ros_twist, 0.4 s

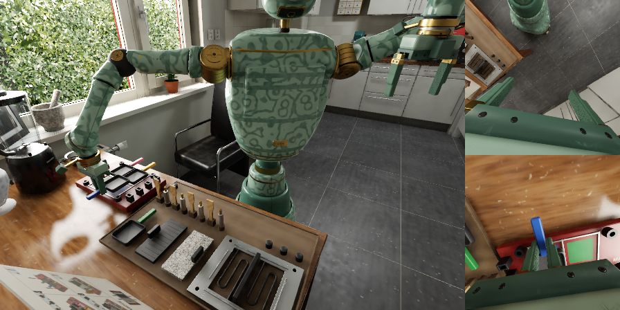R 203 -681 69, -1 0 -100, -59 -81 0, 15. L 404 232 454, 0 0 -100, 0 100 0, 110. Base. Camera 925 -272 595, -87 9 -49, 11 99 0

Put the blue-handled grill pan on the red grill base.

right_twist: {linear: {x: -0.004, y: -0.001, z: -0.021}, angular: {x: 0.00, y: 0.00, z: 0.00}}
right_gripper: {position: 0.000}
left_twist: {linear: {x: 0.000, y: 0.000, z: 0.000}, angular: {x: 0.00, y: 0.00, z: 0.00}}
left_gripper: {position: 0.110}
cmd_vel: {linear: {x: 0.000, y: 0.000}, angular: {z: 0.000}}
